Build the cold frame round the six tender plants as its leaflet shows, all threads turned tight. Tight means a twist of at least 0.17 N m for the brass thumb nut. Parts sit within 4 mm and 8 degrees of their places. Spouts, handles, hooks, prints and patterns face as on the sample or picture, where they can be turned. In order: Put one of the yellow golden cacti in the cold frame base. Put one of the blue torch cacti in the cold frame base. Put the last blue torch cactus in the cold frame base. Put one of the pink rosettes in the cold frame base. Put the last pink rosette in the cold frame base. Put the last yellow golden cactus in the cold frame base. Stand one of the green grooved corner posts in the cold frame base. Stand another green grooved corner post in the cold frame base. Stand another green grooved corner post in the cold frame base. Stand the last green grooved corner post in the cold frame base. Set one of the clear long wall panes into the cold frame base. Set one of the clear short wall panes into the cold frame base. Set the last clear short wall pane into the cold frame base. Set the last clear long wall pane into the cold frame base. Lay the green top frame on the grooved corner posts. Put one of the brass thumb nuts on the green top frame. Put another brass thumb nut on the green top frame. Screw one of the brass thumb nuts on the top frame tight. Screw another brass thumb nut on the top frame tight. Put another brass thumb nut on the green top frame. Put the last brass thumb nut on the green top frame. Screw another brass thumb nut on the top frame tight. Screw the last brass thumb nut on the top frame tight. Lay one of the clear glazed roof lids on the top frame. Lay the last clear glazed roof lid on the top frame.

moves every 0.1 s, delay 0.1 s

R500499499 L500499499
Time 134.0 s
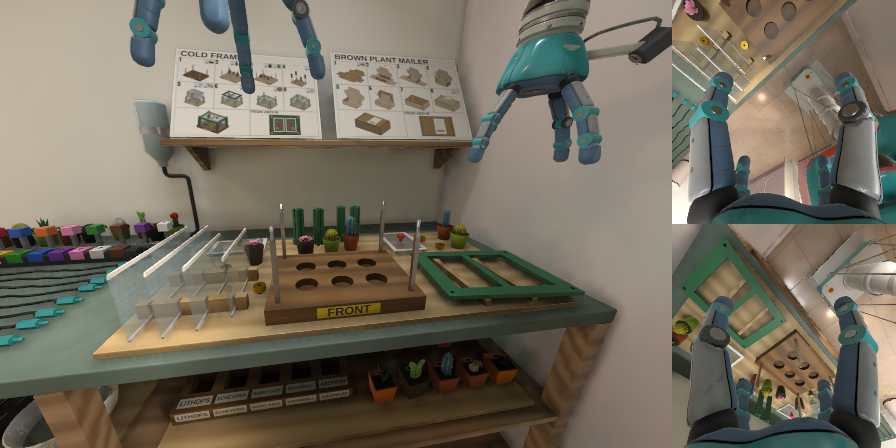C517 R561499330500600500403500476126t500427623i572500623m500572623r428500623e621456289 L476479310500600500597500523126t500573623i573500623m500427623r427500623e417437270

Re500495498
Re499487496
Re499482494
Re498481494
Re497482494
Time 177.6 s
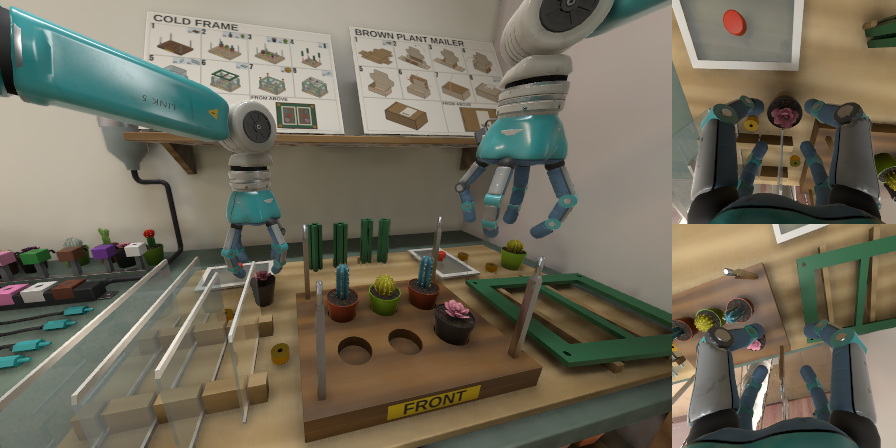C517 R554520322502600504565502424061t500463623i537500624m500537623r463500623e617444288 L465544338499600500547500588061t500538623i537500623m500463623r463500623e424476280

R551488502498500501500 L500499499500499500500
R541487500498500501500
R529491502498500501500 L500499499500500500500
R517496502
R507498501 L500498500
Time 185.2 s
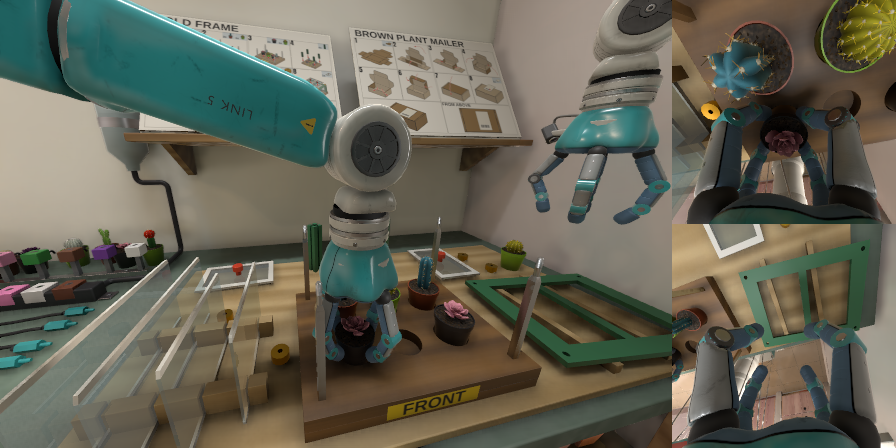C517 R584518327500600500564500423061t500463623i537500624m500537623r463500623e631447273 L504552305500600501574499567040t500527623i527500623m500474623r474500623e440475281

R517516534500509500500 L500495500t500502500i502500500m500498500r498500500
R519519542500512500500 L500488500t500503500i503500500m500497500r497500500
R520520548501514500500e480508528 L500479499t500504500i504500500m500496500r496500500
R520519551501514500500 L498469499t500509500i509500500m500491500r491500500
R518517551501513500500 L494463501t500507500
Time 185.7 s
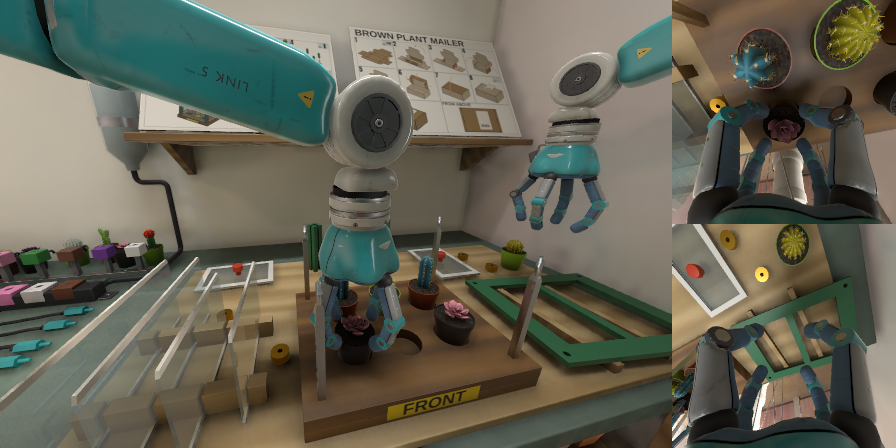C517 R594528349500600499547500412061t500463623i537500624m500537623r463500623e624450284 L504545305500600501574499567049t500532623i531500623m500469623r469500623e439472281

R516518548501511500500 L484462506i505500500m500495500r495500500
R515520543501509500500 L473464509499500500500
R512520530501507499500 L460467503
R509519516501505499500 L451470494
R505511506501503500500 L446472484
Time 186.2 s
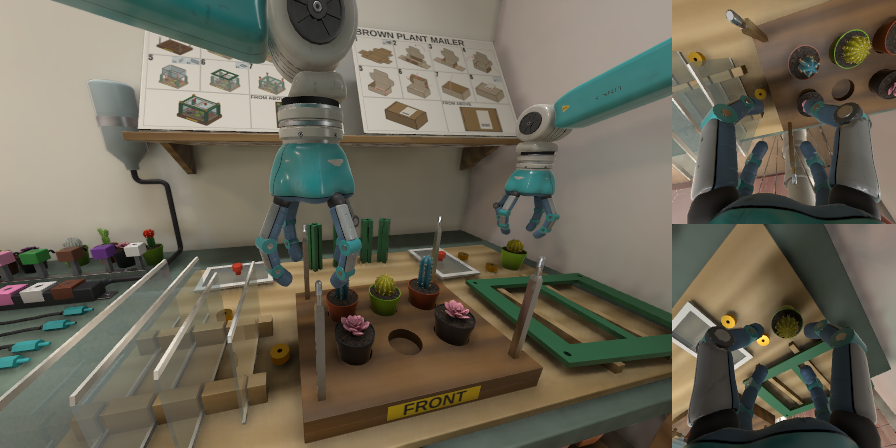C517 R601539370500600499531499405061t500463623i537500624m500537623r463500623e609463300 L490527307500600501574499567061t500538623i537500623m500463623r463500623e427461279

R502503501 L444475479
R501499500 L445481481499500500500
L449488486
L461493491
L475496495
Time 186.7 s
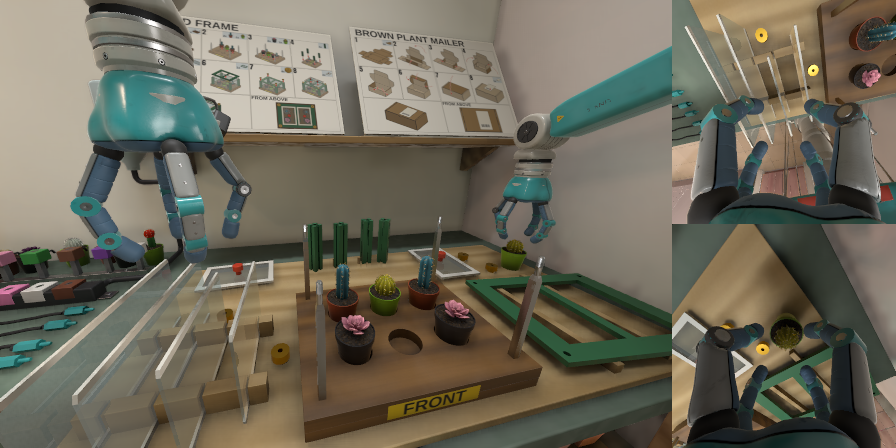C517 R602542372500600500529500404061t500463623i537500624m500537623r463500623e607467302 L461517299501600500574499567061t500538623i537500623m500463623r463500623e399454270

L489498498
L497499499
hold
hold
R502506499
R504514499
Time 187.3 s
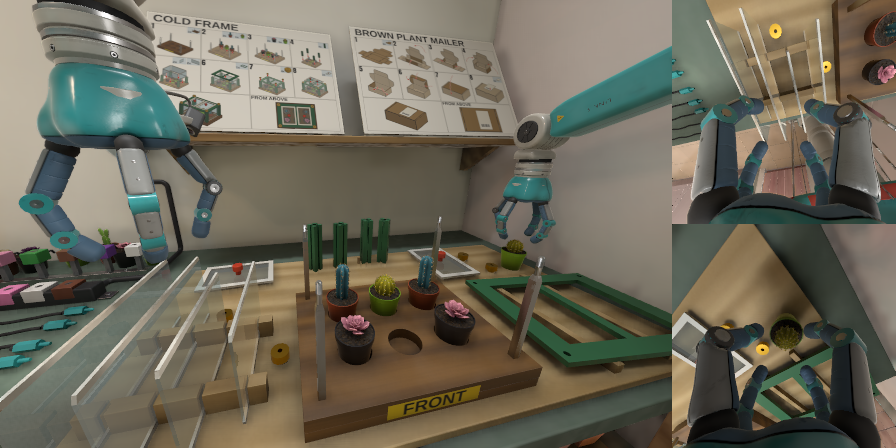C517 R602542372500600500529500404061t500463623i537500624m500537623r463500623e607467302 L457517298500600500574500567061t500538623i537500623m500463623r463500623e393454266

R503521499
R500523499
R500521499
R500515499
R500508500
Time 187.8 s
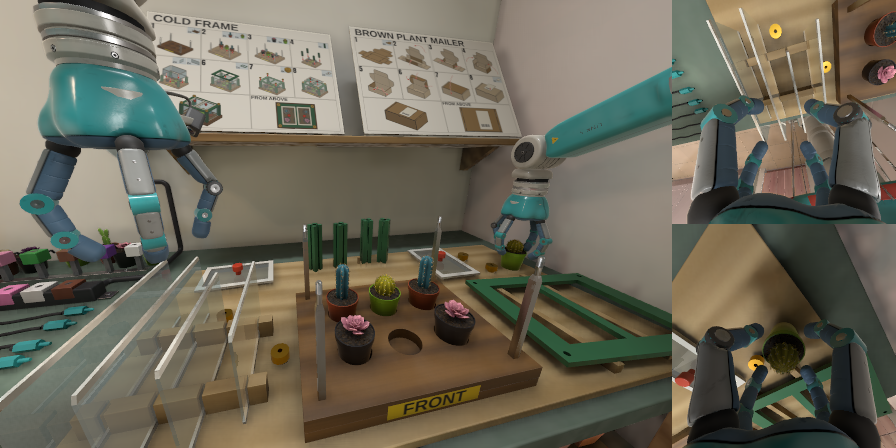C517 R603552372500600500529500404061t500463623i537500624m500537623r463500623e606473303 L457517298500600500574500567061t500538623i537500623m500463623r463500623e393454266

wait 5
R501498499
hold
hold
R500498499
hold
Rt500504500i495500499m500496500r504500500
Rm500495500r505500500
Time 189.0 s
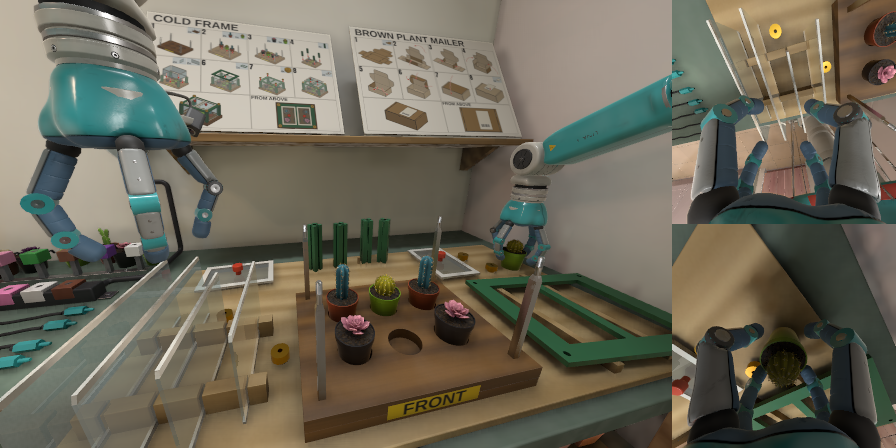C517 R603555372500600500529500404061t500463623i537500624m500537623r463500623e605475304 L457517298500600500574500567061t500538623i537500623m500463623r463500623e393454266

Rt500504500i495500500r505500500
Rt500504500i496500500m500495500r505500500
Rt500504500i496500500m500495500r505500500
Rt500504500i495500500r505500500
Rt500504500i495500500m500495500r505500500
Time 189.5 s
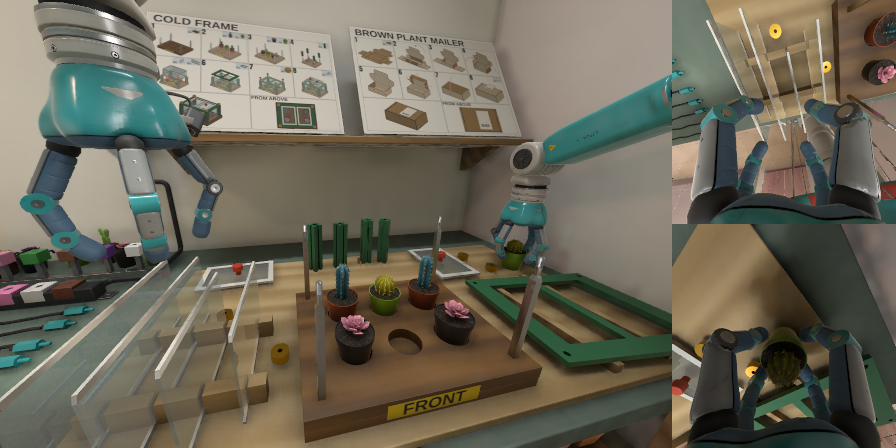C517 R603555372500600500529500404050t500468623i531500623m500532623r469500623e605475304 L457517298500600500574500567061t500538623i537500623m500463623r463500623e393454266

Rt500504500i496500500m500496500r505500500
Rt500504500i501500500m500495500r501500500
Rt500502500i496500499m500496499r504500499
Rt500505498i490500497m500491497r510500497
Rt500509496i484500494m500486494r515500494
R500497499i486500495m500487495
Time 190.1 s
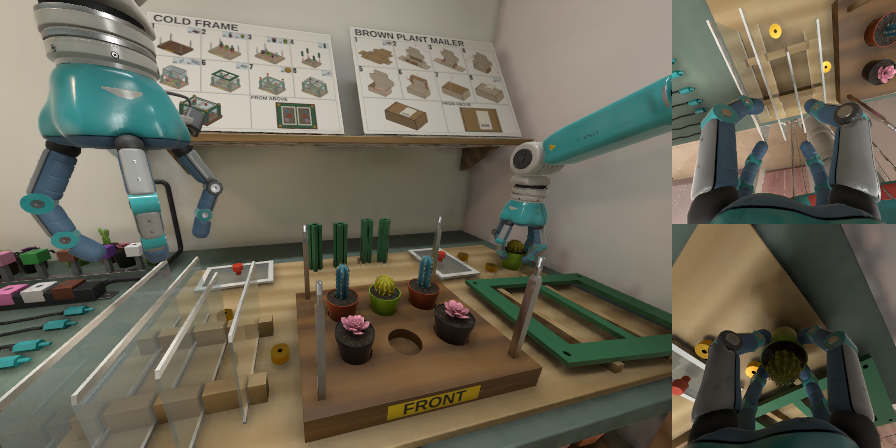C517 R603555372500600500529500404041t500472623i528500623m500527623r473500623e605475304 L457517298500600500574500567061t500538623i537500623m500463623r463500623e393454266

R500489499t500508497r513500495
R499480498500498500500
R493476492500493500500
R485474486500487500500
R475474475500484500500e516469486
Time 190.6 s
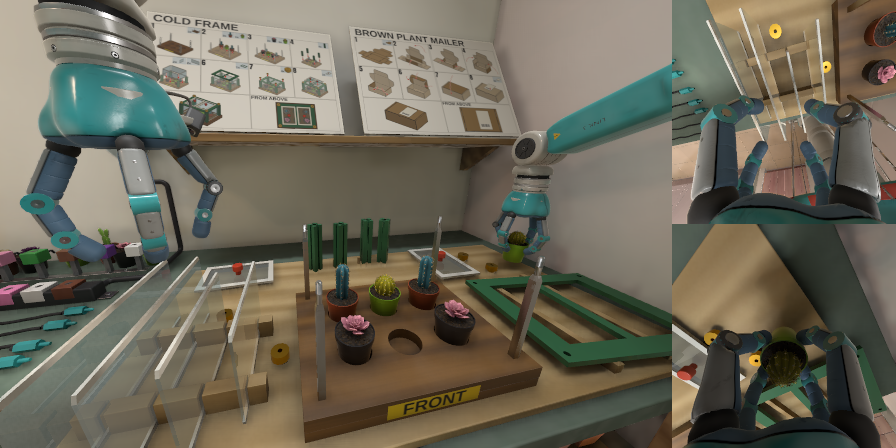C517 R603550371500600500531500405040t500473623i527500623m500526623r474500623e608470302 L457517298500600500574500567061t500538623i537500623m500463623r463500623e393454266

R465474465500483500500e517466482
R459474459500484500500e515469482
R457475457499486500500
R456477456499486500500
R456479457499485500500
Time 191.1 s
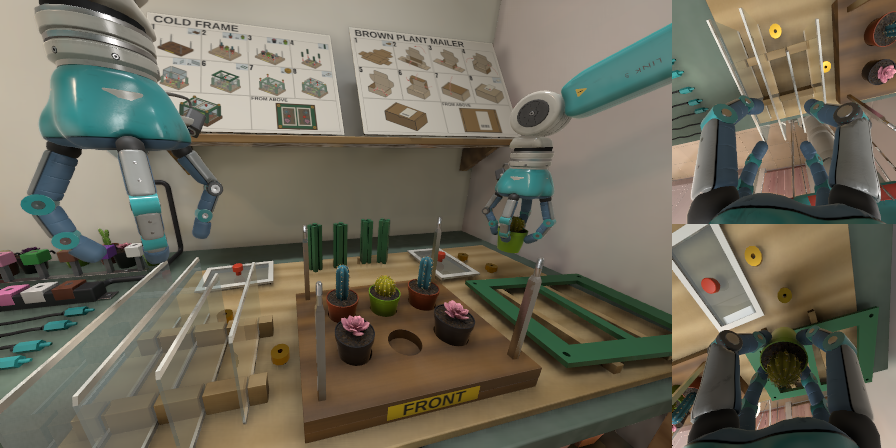C517 R586536355500600501557500418039t500473622i527500623m500526623r474500623e616454294 L457517298500600500574500567061t500538623i537500623m500463623r463500623e393454266

R455480457500485500500
R453481458500485501500
R451484459499485501500e487486504
R449487461499487500500
R447492463499492500500
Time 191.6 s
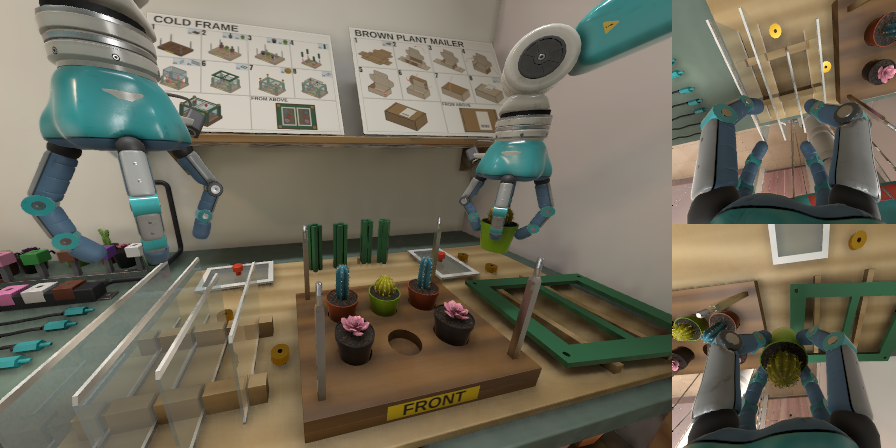C517 R559525330500600500579500439039t500473622i527500623m500526623r474500623e615446291 L457517298500600500574500567061t500538623i537500623m500463623r463500623e393454266

R446498465
R445507469500499500500e457495522
R447517473e451500523 Le500497499
R456530478e455509522
R469539483
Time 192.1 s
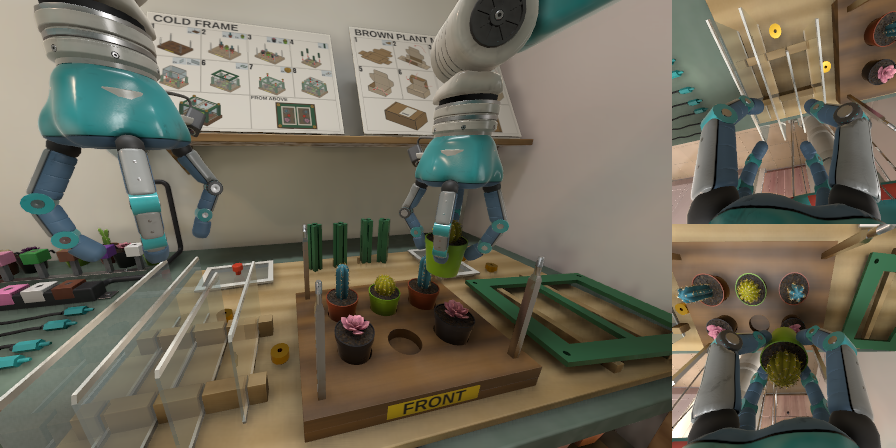C517 R530527313501600500584499445039t500473622i527500623m500526623r474500623e594442301 L457517298500600500574500567061t500538623i537500623m500463623r463500623e393453266

R483538489
R493529495500500501500
R499516498
R501506499
hold
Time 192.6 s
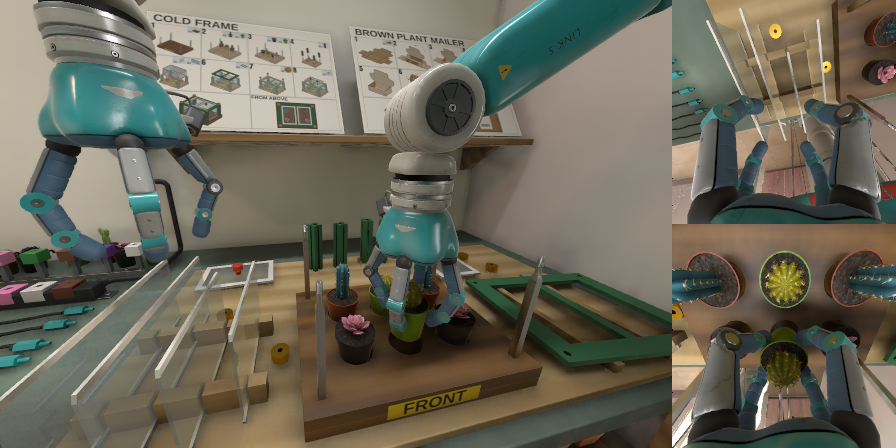C517 R521544308500600500584500445039t500473622i527500623m500526623r474500623e582451308 L457517298500600500574500567061t500538623i537500623m500463623r463500623e393453266

R500499499
hold
hold
R501505499
R502511499
R501513499
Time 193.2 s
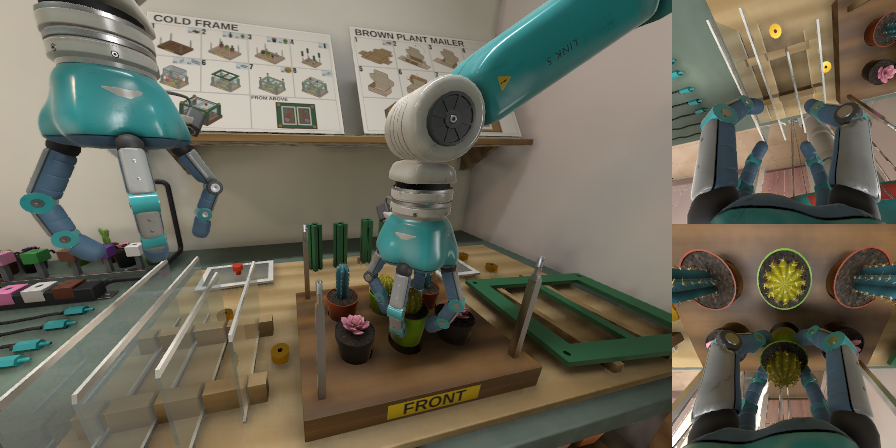C517 R521547307500600500584500445039t500473622i527500623m500526623r474500623e582452309 L457517298500600500574500567061t500538623i537500623m500463623r463500623e393453266

R500512499
R500508499
hold
R500499499
R500499499
hold
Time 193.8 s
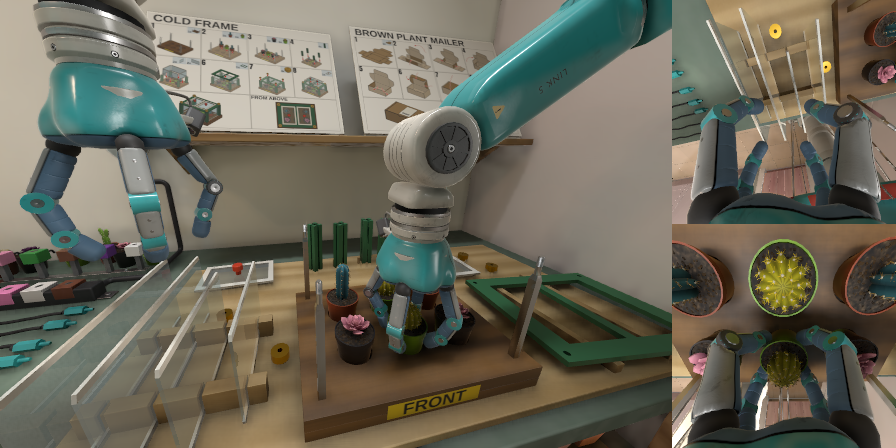C517 R521551307500600500584500445039t500473622i527500623m500526623r474500623e581456310 L457517298500600500574500567061t500538623i537500623m500463623r463500623e393453266

hold
Rt500504499i493500498m500494498r506500498
R501498499t500499500i499500500m500499500r501500500
R501497499t500498500i501500500m500501500r499500500
R500496499t500497500i503500500m500503500r497500500
R500491499t500497500i504500500m500504500r496500500
R500485499t500493500i508500500m500508500r491500500
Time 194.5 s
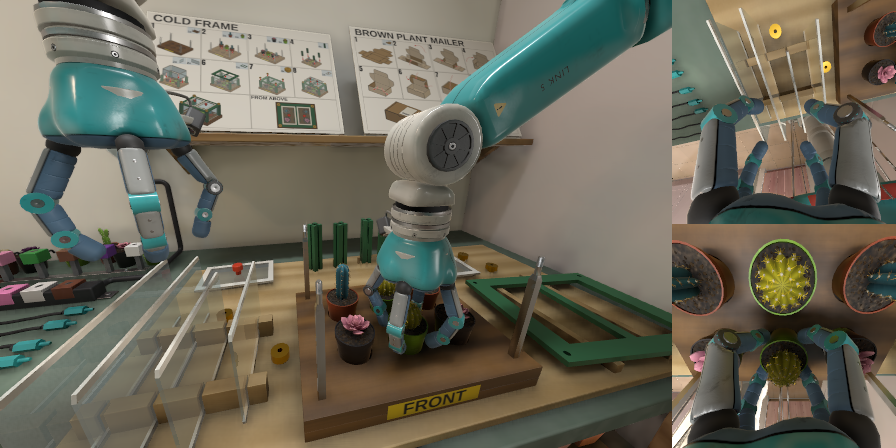C517 R521551307500600500584500445045t500470623i529500623m500529623r471500623e581456310 L457517298500600500574500567061t500538623i537500623m500463623r463500623e393453266

R500478499m500508500e503484495
R500473499t500495500
R500476499i503500500
R500483499
R501491499
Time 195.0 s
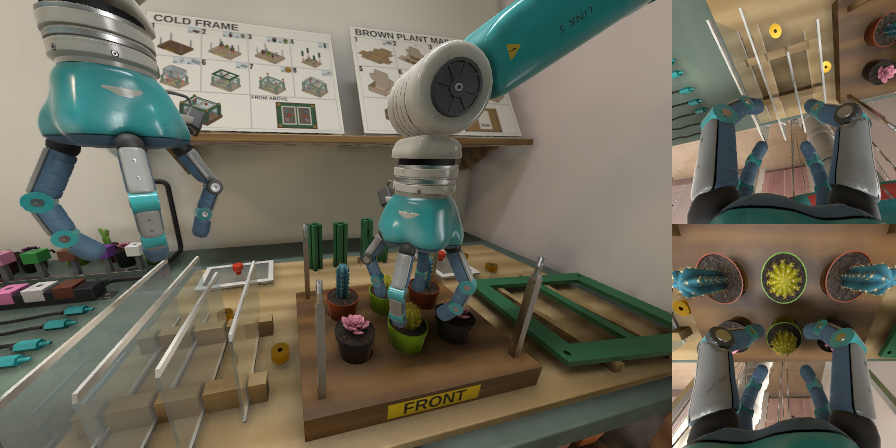C517 R521540307500600500584500445060t500464623i536500623m500537623r463500623e583448307 L457517298500600500574500567061t500538623i537500623m500463623r463500623e393453266

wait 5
R500499500
hold
hold
R500499499
hold
R500499500500501500500t500504500i496500500m500496500r504500500
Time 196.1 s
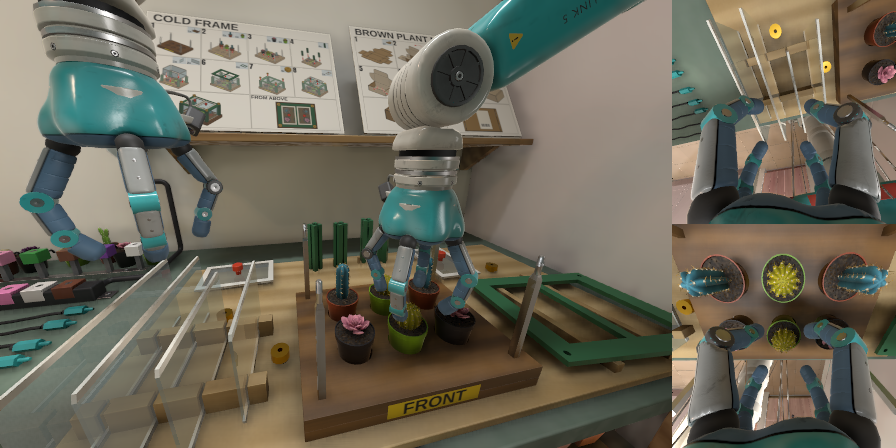C517 R521538307500600500584500445060t500463623i537500623m500537623r463500623e584447307 L457517298500600500574500567061t500538623i537500623m500463623r463500623e393453266

R499496507500503500500t500508500i492500500m500492500r508500500
R497493516501507500500t500503500i494500499m500494499r506500499
R494489529502515501500t500502500i497500500m500498500r503500500
R492486540504524501500t500504500i495500500m500496500r505500500
R490483548505533502500
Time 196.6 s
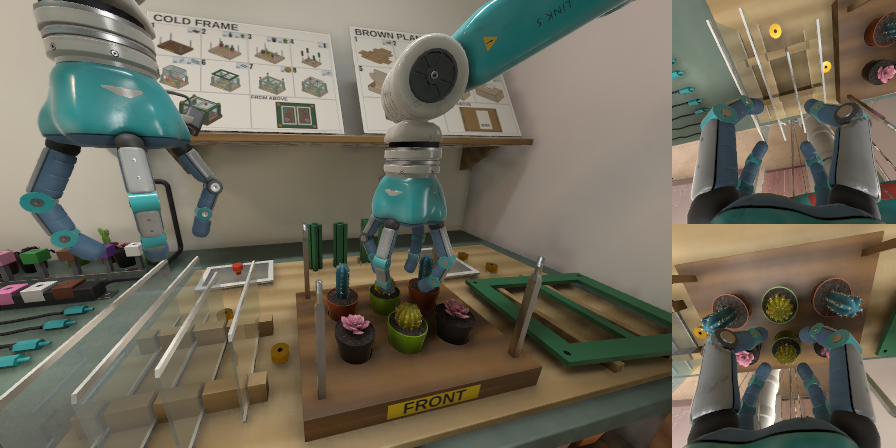C517 R519535317499600502573501432049t500468623i531500623m500531623r469500623e583447307 L457517298500600500574500567061t500538623i537500623m500463623r463500623e393453266

R488482552505538504500m500496500e484497502
R486483554505537504500t500502499i495500499m500496499r505500499
R484485554505534504500t500501500i499500500m500499500r501500500
R481488553505535505500t500503500i496500499m500496500r504500499
R480490551505537506500t500500501i501500501m500500501r499500501
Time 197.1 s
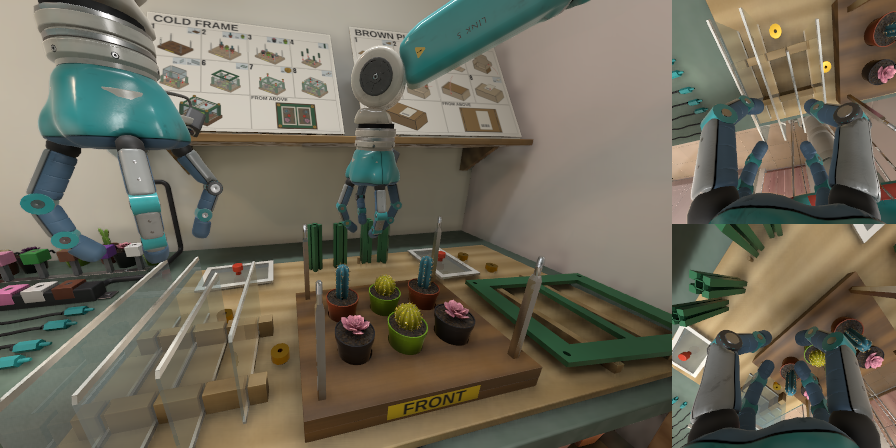C517 R511528346497599511515511402040t500473622i526500623m500527622r475500623e574448308 L457517298500600500574500567061t500538623i537500623m500463623r463500623e393453266

R479493549504536507500
R479498545504533507500
R485505533504527506500i501500500
R491509520504521505500r499500500
R497507509502513503500
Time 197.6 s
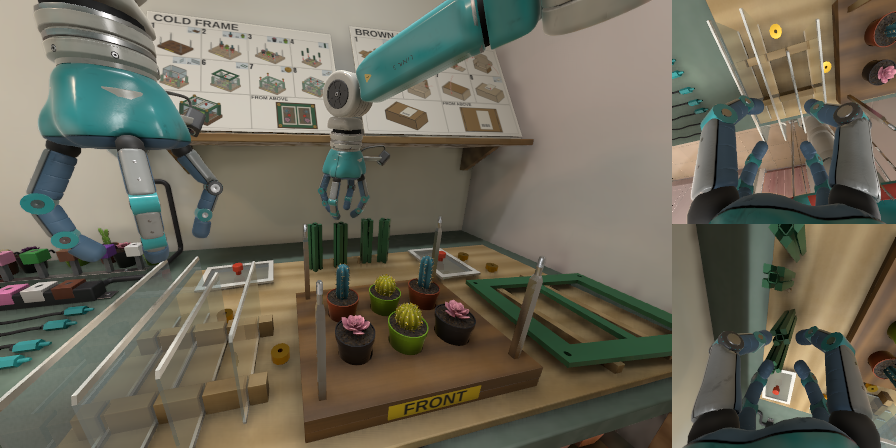C517 R501528369495598519456515411039t500473623i526500623m500526623r474500624e557457310 L457517298500600500574500567061t500538623i537500623m500463623r463500623e393453266

R499503502501505501500
hold
hold
R501498499
hold
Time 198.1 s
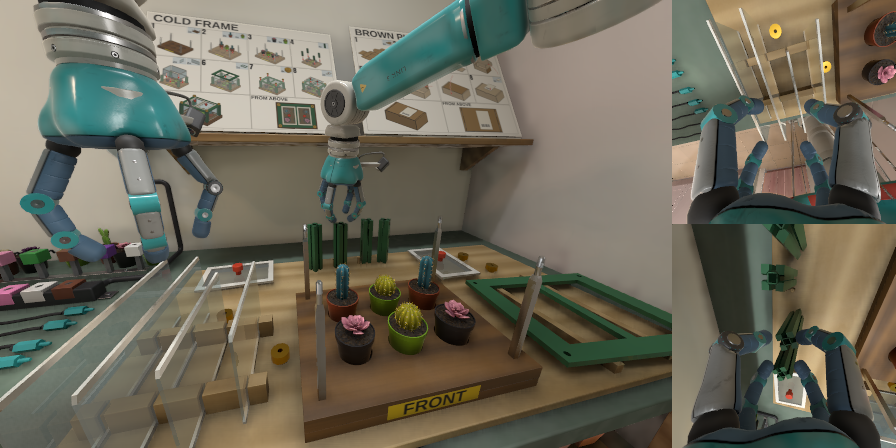C517 R500530370495598521449516415039t500473623i526500623m500526623r473500624e554460310 L457517298500600500574500567061t500538623i537500623m500463623r463500623e393453266

hold
hold
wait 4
R501507499
R501516499
R501520499
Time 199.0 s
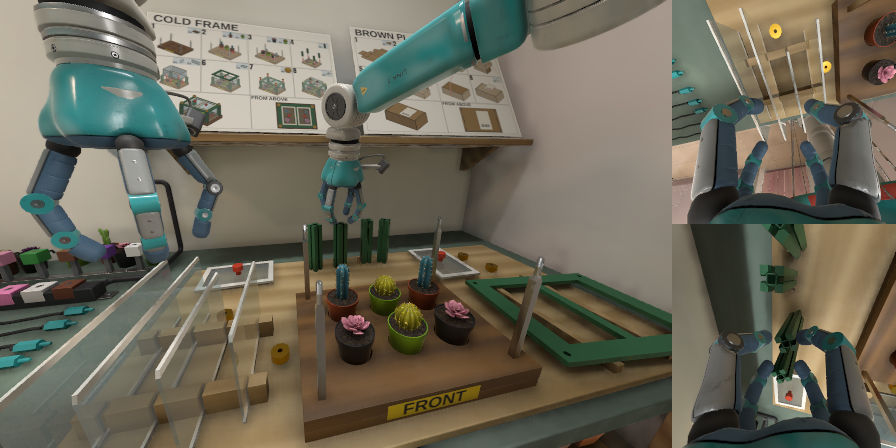C517 R501532370495598521449516415039t500473623i526500623m500526623r473500624e554460310 L457517298500600500574500567061t500538623i537500623m500463623r463500623e393453266

R500517500
R500510500
hold
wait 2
Rt500505500i495500500m500495500r506500500
hold
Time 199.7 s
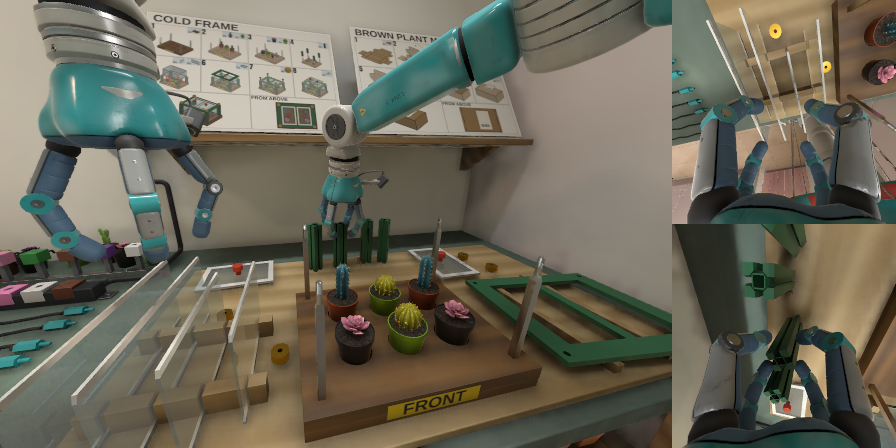C517 R501539370495598521449516415039t500473623i526500623m500526623r473500624e553465311 L457517298500600500574500567061t500538623i537500623m500463623r463500623e393453266

Rt500505500i495500500m500495500r506500500
Rt500505500i495500500m500495500r506500500
Rt500505500i495500500m500495500r506500500
Rt500505500i494500500m500495500r506500500
Rt500505500i494500500m500494500r507500500
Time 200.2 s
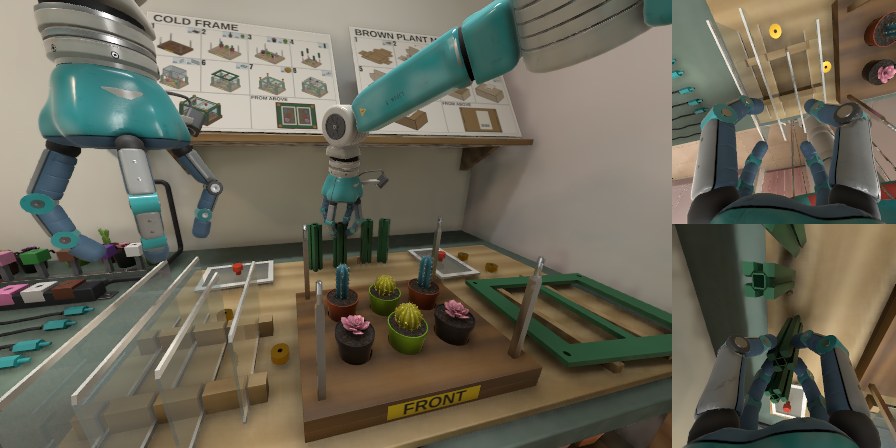C517 R501539370495598521449516415025t500481623i520500623m500520623r481500624e553465311 L457517298500600500574500567061t500538623i537500623m500463623r463500623e393453266

Rt500504498i494500497m500494497r507500497
Rt500510494i485500492m500485492r516500491
Rt500516490i476500485m500477485r525500484
R500494499t500517490i474500484m500475484r526500483
R500485499i475500485
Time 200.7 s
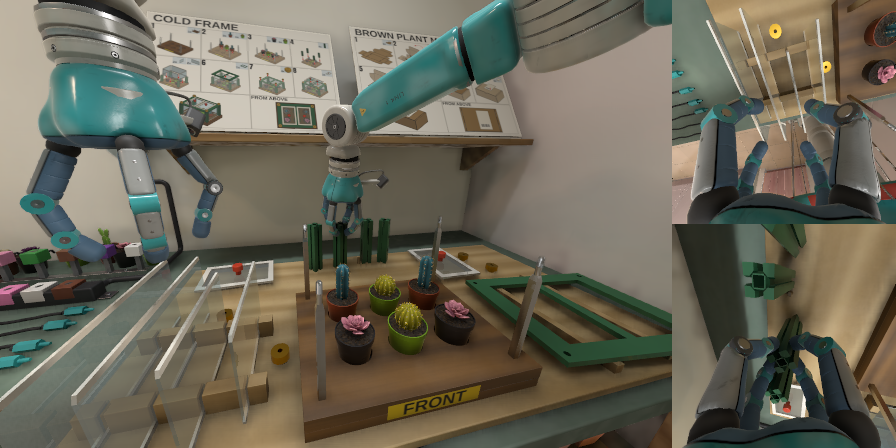C517 R501539370495598521449516415019t500484622i517500623m500516623r485500623e553465311 L457517298500600500574500567061t500538623i537500623m500463623r463500623e393453266

R501474495m500477486
R503465487
R502456480
R498449475500501500500
R493446471e508459487
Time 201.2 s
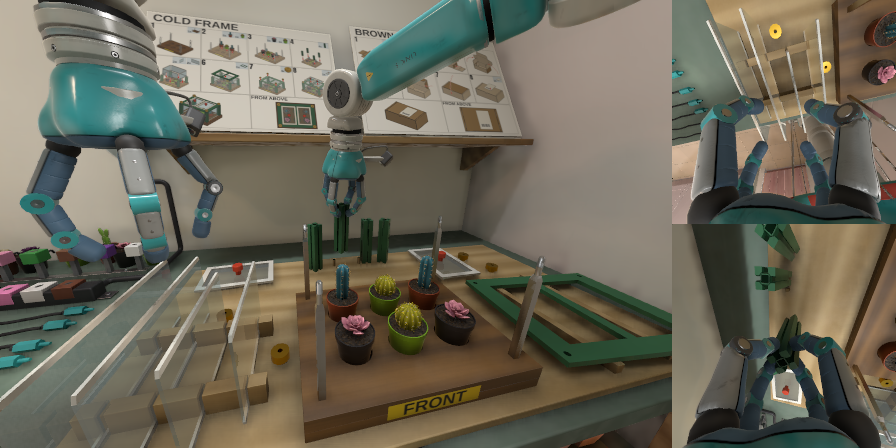C517 R501525366495598521449516415018t500484622i517500623m500516622r485500623e558454309 L457517298500600500574500567061t500538623i537500623m500463623r463500623e393453266

R489448466500502500500
R486454460499506500500
R484461454498513500500
R482469452498518500500
R480477453498520500500
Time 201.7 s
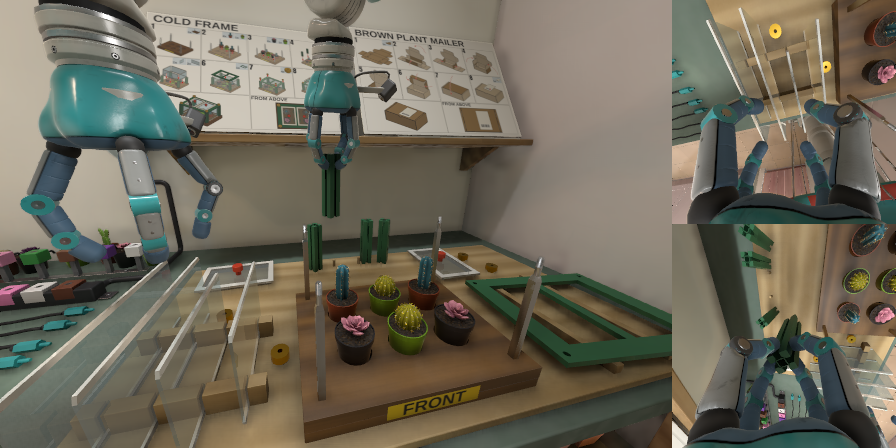C517 R495500347497598521440515421018t500484622i517500623m500516622r485500623e560434301 L457517298500600500574500567061t500538623i537500623m500463623r463500623e393453266

R482489462498519500500
R485503475499517500500
R490509487499512500500
R495506495
R499501499
